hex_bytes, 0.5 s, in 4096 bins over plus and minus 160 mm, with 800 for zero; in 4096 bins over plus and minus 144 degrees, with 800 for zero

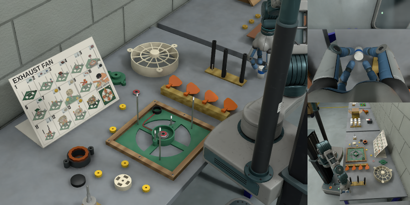R 460 1159 1701, 0 100 0, -99 0 -15, 40, tips 0 -29 157, 30 0 157, 0 30 158, -30 0 157. Base. Camera 2024, 0 63 78, 100 0 0

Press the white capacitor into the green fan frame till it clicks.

7FC7FE86A800800800D6980088F7FF77280080380076A809893800802800800800
